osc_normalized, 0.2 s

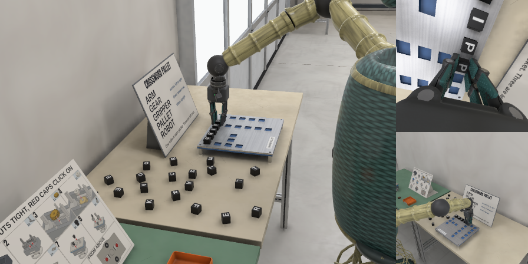R 773 -341 67, 0 1 -100, 97 24 1, 24. Base. Camera -72 1139 833, 49 -76 -43, -85 -52 -4

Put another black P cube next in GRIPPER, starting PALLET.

[0.002, -0.002, -0.002, 0.000, 0.000, 0.000, 0.28, 0.000, 0.000, 0.000]
